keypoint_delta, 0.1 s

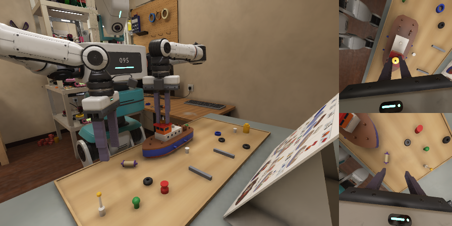R -185 242 446, 0 100 0, -5 0 -100, 70. L -31 210 612, 0 100 -1, 98 0 -21, 23. Base. Camera 1161, -1 29 96, 100 3 0

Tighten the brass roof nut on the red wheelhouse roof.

R500500500 L499504499476500507521500500 B500500500
